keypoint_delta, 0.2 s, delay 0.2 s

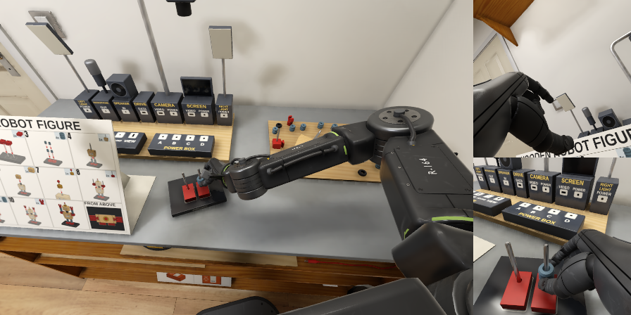R -99 454 320, -62 78 -4, -6 1 100, 7, tips 12 26 105, 13 55 105, 6 37 57, -8 34 50, -18 34 46. L -440 170 242, 2 60 80, 26 77 -58, 36, tips 13 -6 104, 13 -73 105, 5 -37 62, -8 -34 55, -18 -33 50. Base. Head -12 48. Camera 1347, 0 74 67, 100 0 0

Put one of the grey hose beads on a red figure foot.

R501512499499500508500500494t500503499i500497499m500500500r500500500l500500500 L500500500501504497499496502i500501500m500500500r500500499l500500500 B500500500
